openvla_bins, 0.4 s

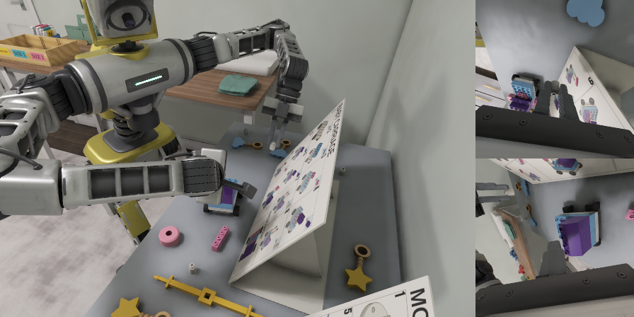R -42 42 685, 12 6 99, -11 99 -5, 0. L 105 -47 822, -24 94 24, 94 29 -16, 14. Base. Camera 574, 0 -80 -61

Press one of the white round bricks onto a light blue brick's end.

128 128 128 128 128 128 0 72 162 90 120 173 147 0 128 128 128
